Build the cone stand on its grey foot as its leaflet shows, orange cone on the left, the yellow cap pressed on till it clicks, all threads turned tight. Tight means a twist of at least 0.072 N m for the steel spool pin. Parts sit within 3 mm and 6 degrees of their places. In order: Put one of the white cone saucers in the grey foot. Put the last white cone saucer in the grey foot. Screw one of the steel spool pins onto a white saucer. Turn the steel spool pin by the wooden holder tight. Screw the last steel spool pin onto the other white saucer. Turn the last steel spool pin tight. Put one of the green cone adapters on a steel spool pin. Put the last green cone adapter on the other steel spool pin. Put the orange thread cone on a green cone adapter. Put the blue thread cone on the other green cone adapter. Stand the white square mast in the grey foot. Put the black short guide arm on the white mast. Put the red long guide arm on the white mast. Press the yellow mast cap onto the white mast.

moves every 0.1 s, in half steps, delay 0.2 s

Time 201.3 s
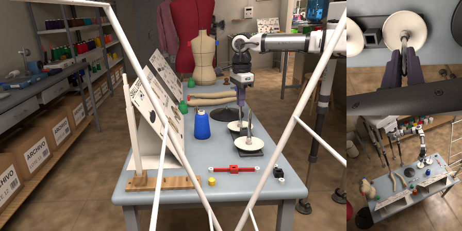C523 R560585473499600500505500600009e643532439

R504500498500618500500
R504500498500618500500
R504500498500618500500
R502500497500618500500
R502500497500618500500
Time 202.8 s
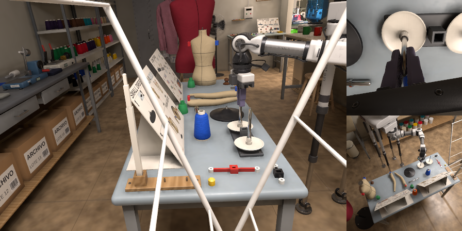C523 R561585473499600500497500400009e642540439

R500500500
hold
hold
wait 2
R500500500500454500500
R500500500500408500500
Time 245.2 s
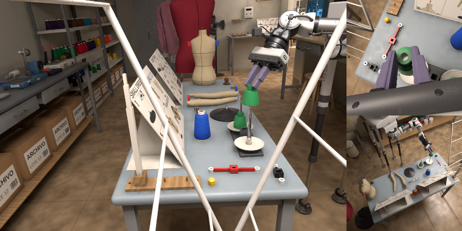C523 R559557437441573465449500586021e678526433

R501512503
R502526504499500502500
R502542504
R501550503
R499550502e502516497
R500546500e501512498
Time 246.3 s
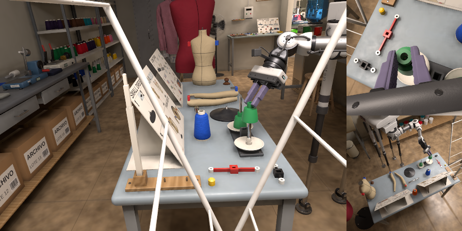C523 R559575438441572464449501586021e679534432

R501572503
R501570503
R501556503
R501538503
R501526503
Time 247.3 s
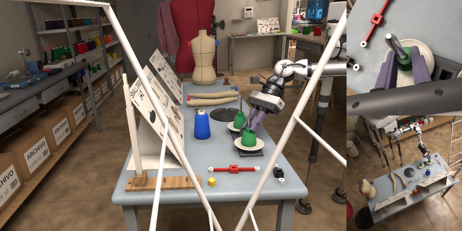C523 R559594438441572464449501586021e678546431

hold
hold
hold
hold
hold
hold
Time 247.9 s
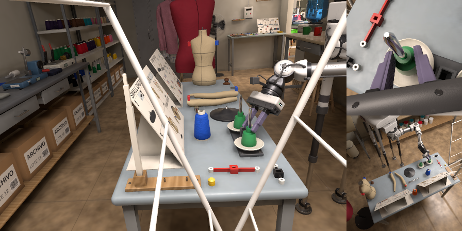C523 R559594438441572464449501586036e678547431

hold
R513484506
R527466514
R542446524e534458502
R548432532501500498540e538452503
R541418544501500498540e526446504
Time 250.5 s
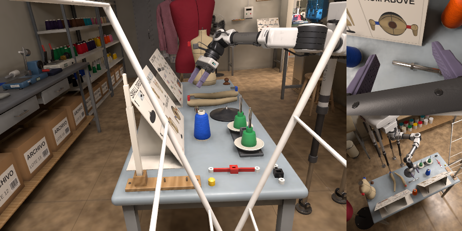C523 R512575523440578480469500595080e606529469

R408514568499510502500
R408520558499512502500
R409524547500516500500
R427520530502526501500
R450512516503534499500
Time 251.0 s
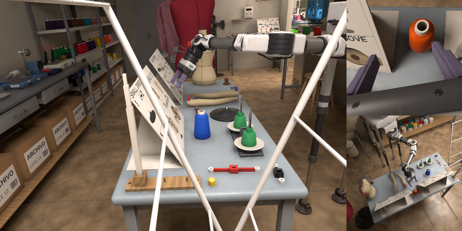C523 R490579538439578485477501597080e593535491

R469506504501534498500
R479506503501530498500
R486510503500522500500
R490512501500516500500
hold
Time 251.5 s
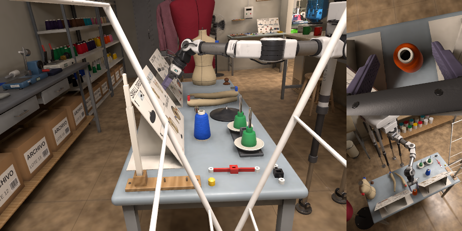C523 R480582542438579502503500600080e592540493

hold
hold
hold
R499518497
R499536494501500503500
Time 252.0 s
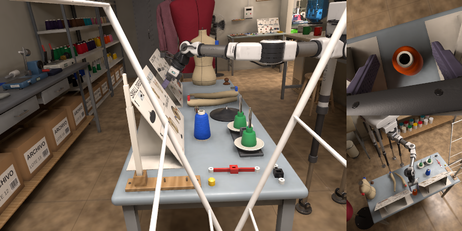C523 R479583542438579505508500600080e592540493

R499542494
R499532497500500500488
R500524500500500500500
R500524500
R501520498
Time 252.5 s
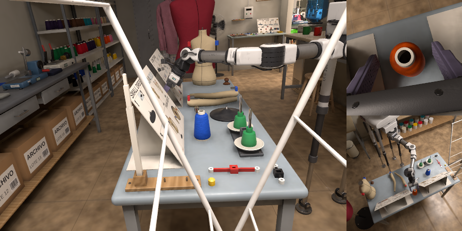C523 R479592541438578505508500600075e592545492

R501516498
hold
hold
R500500500
R500500500500500500460
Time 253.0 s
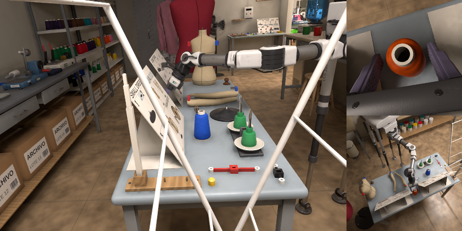C523 R479594541438578505508500600068e592546492

R500500500500500500460
R500500500500500500460
hold
R500500500500500500460
R500500500500500500490
R500500500500500500490
R500500500500500500490
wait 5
R506482499500498500500
R515466498500494500500
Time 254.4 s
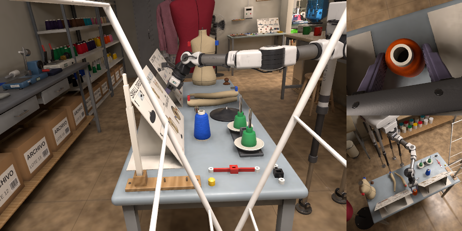C523 R479594541438578505508500600054e592546492

R540452489500484500500
R565452482500474500500
R583454472500466500500
R592456465501464498500
R593454456501466498500e533450447
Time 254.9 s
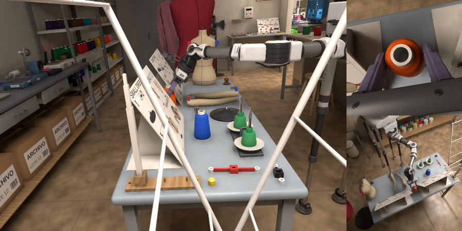C523 R491584538438578495491500600054e596538484

R591452448501468498500
R584450441498472499500
R576450434498476499500
R567448426500482500500
R561448418501486498500
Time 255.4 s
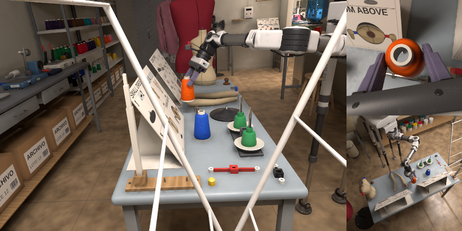C523 R513572525441578479466500594054e606527470

R550448411501490498500
R544450410500494500500
R541452408500496500500
R540456405498496499500
R539460404
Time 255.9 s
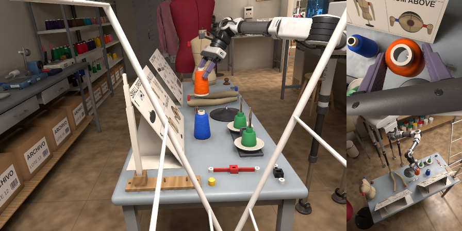C523 R528559501443578475458499591054e622521454

R538464401500498500500
R538468401500498500500
R541472400500496500500
R542476402500496500500
R543478400500496500500
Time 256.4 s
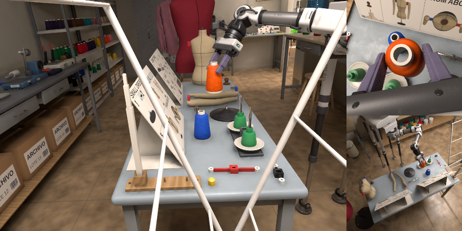C523 R538551479444578473456500590054e642519443

R546482399500494500500
R548486400500494500500
R548494400500494500500
R547498402500494500500
R542506413500494500500
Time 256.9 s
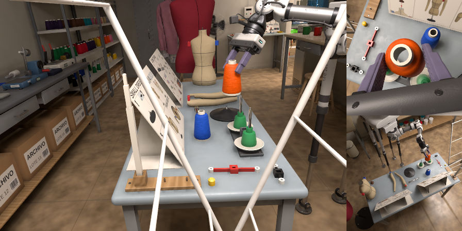C523 R550547453445578471453499588054e662522436

R537512429500494500500
R525518452
R515520472
R505514489
R502506497
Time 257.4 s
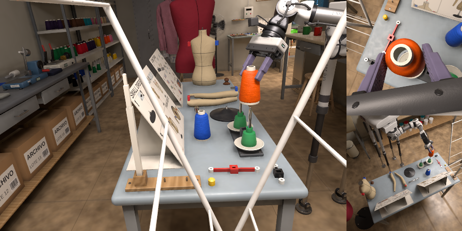C523 R559551438446578469449499586054e674526433

hold
hold
R501506503498500499500
R503518507496500500500
R501536506496500500500
R502552501
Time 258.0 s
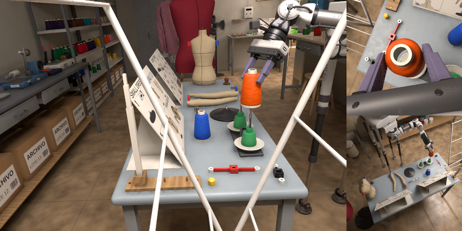C523 R559552437447578468449500586054e674527433

R500568500
R500576500
R499580502
R502580501
R502574501
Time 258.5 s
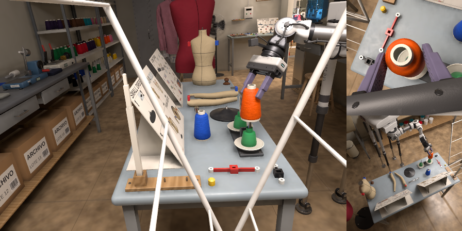C523 R559568438447578467449502586054e675535432

R502562501
R500546500
R500532500
R500520500
R502514501
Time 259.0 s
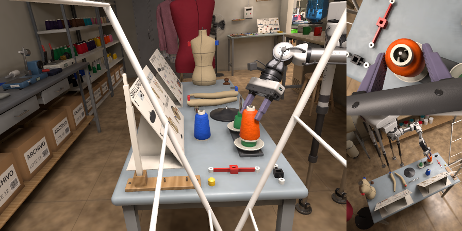C523 R559584437447578467449502586054e675543431

hold
hold
hold
R498502499
R498504496
R497506498
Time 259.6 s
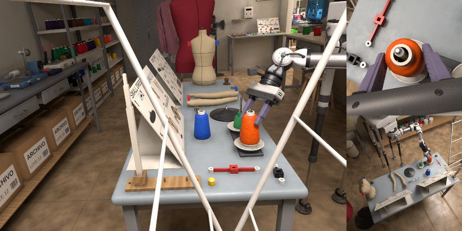C523 R559587438447578467449502586054e675544431

R498506499500500500515
hold
hold
hold
R500502500
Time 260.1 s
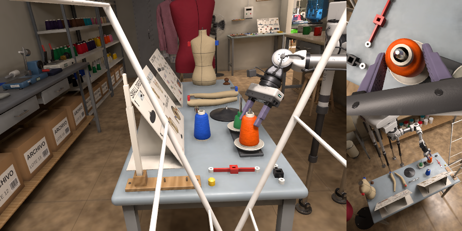C523 R559588437447578467449502586059e675545431

hold
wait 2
R510484506
R522464514
R534442526
R532432536
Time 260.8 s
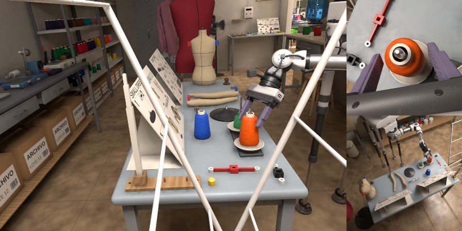C523 R560586438447578467449502586069e677543431

R501430555501504498500
R465438568501506498518
R430460572502508497500
R411484565502508497500
R400506555503510495500
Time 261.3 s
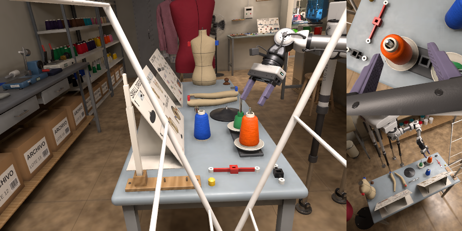C523 R557570452447579469452502588070e669534432

R396518546502514497500
R395530541502518497500
R399538538501522498500
R413544531501520498500
R431546523503516499500
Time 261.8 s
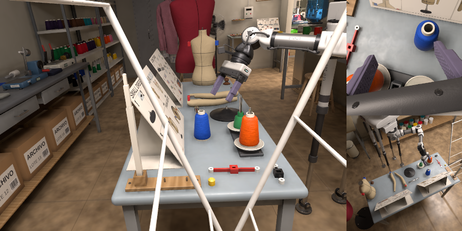C523 R533573463447581477462501593087e642536439

R457542513502512501500
R480536506
R494522499
R498508499
hold
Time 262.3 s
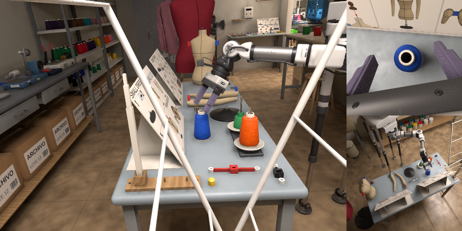C523 R520584467445582484473500596087e635541442

hold
R501518498
R501536498500502500500
R501540498
R500530500500500500482
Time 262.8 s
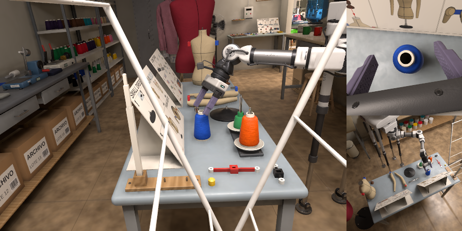C523 R520588467445582484473500596087e635543442

R500524500
R500524500
R500522500
R500514500
R500506500
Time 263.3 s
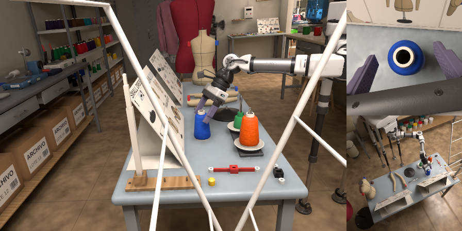C523 R520594467445582484473500596068e635547442

R500502500
R500502500500500500460
R500500500500500500460
R500500500500500500460
R500500500500500500490
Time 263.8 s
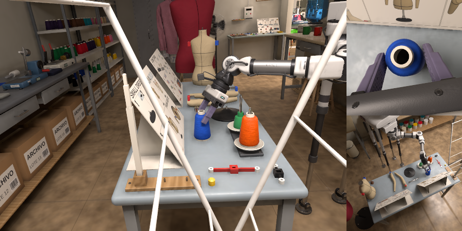C523 R520595467444582484473500596054e635547442

R500500500500500500490
R500500500500500500490
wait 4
R501480498
R504458500
R514432500500496500500
R527420502500492500500
R540408504500488500500
R548404506500486500500
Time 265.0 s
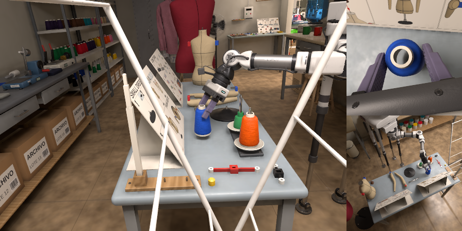C523 R522586467445582483471500596054e637541441

R551402506500486500500
R551404506500488500500
R556406504500490500500
R564412507500490500500
R577426508500488500500
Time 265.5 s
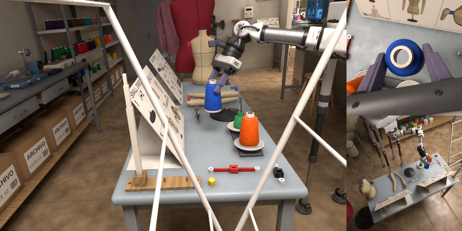C523 R535562469447582477461500592054e644528440

R585444511501486498500
R585472511501486498500
R575496509501488498500
R549518505
R524524503
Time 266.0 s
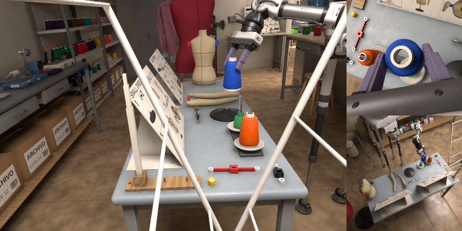C523 R555548472450582472451500587054e656520438

R508520503500498500500
hold
hold
hold
R500510500498500499500
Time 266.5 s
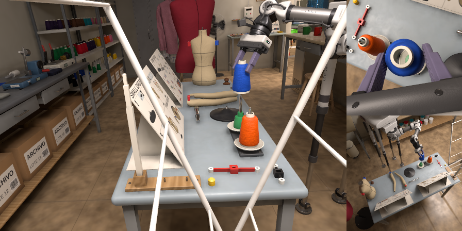C523 R559552472450582471449500586054e658521437

R501522503496500500500
R500540504
R499554502
R500568500
R501576498
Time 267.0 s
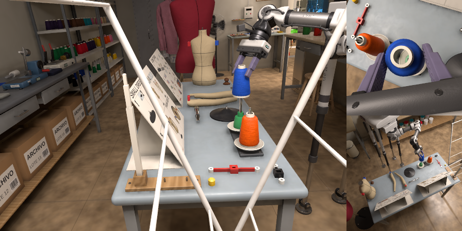C523 R559559473451581469449502586054e658523436

R502580501
R500580500
R500572500
R502562501
R502546501
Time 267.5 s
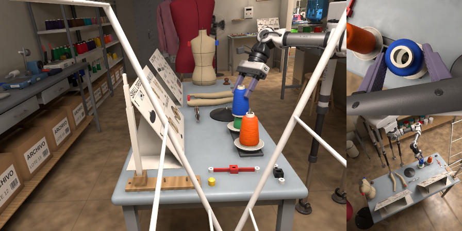C523 R559580472451581469449502586054e657533434

R500532500
R500520500
R500512500
R502506501
hold
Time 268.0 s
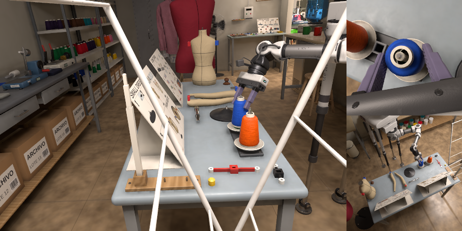C523 R559587472451581469449502586054e657537434

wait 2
R499502497
R499504497
R499506497502500501500
R498506499502500501515
hold
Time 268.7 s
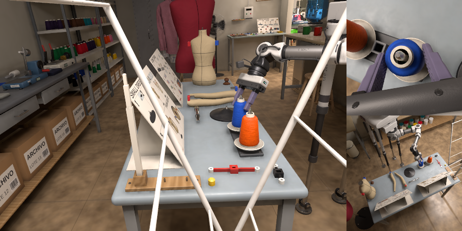C523 R559588472451581469449502586054e657538434

hold
hold
hold
hold
hold
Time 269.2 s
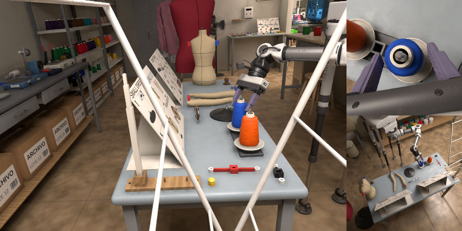C523 R559589472450581470449501586069e657538434

hold
R508488505
R517472511500500500473
R527456514
R530446516500502500500
R522432514500506500500
R510424506500510500500
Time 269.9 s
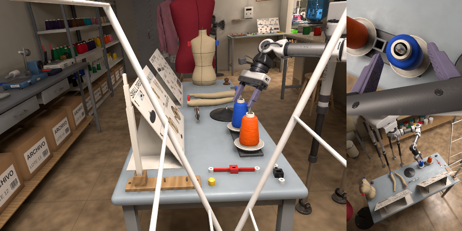C523 R563582474450581470449501586054e660534434

R497428498503512499500
R488440493503510499500
R486456492500508500500
R489470495
hold
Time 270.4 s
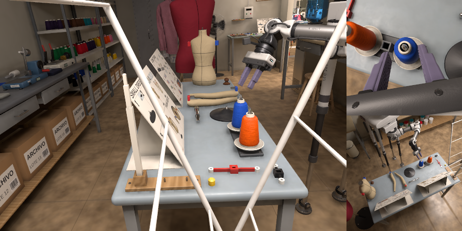C523 R563565475448582475457500590042e663528434

R498496499
hold
hold
R500500500 B503502500
B510507500
B521514500
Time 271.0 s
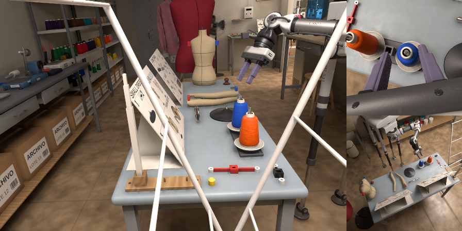C523 R563563474448581475458500591042e663527434

B532522500
B542529500
B549534500
B553536500
B555538499
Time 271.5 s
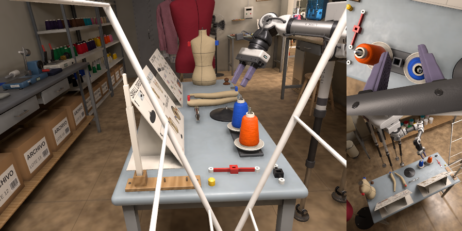C523 R549562459447581475458501591042e650527418

B554537499
B552536500
B546532500
B539527500
B529520500
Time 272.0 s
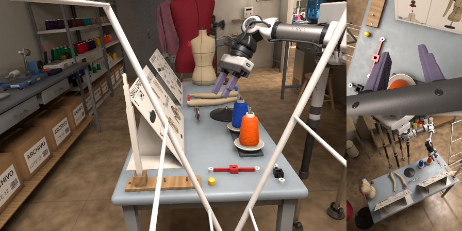C523 R528563433448581475458500591042e629527393

B518512500
hold
hold
R499496502 B500500500
R487488494500504500500
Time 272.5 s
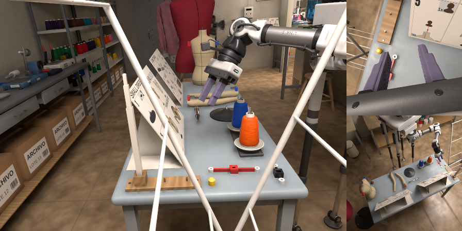C523 R522563426448581475458500591042e622527386

R472476485500506500500
R457458478500510500500
R447444476500514500500
R435436472500516500500
R433430468500516500500
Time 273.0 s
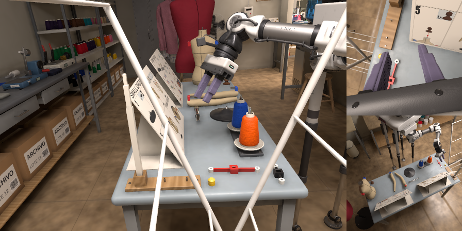C523 R515556423446581478463501593042e618525386

R433422468500516500500
R435422469500516500500
R435424469500516500500
R433426468500516500500
R427432466499516502500
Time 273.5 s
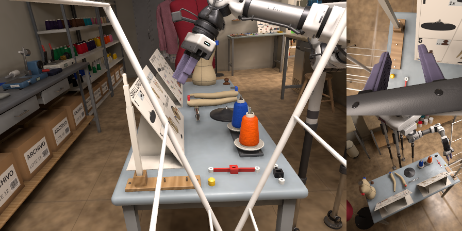C523 R499537414445582486476500597042e607520391

R422440463501516503500
R417454460499518502500
R413468458499518502500
R419490464500516500500
R433506468500514500500
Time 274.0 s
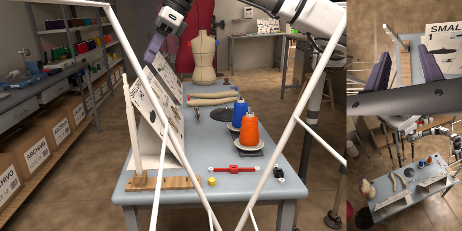C523 R479522404443582495492500600042e590515402

R455520477
R477526488499504502500
R492520495
hold
hold
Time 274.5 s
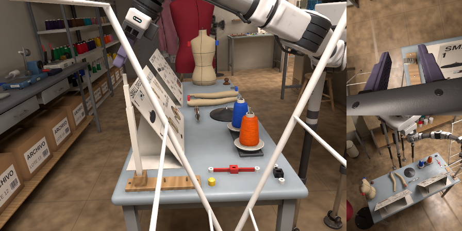C523 R467524399443582501501499600042e580517408

hold
hold
R498506499497502501500
R497514498
R497520498499502502500
R498524499
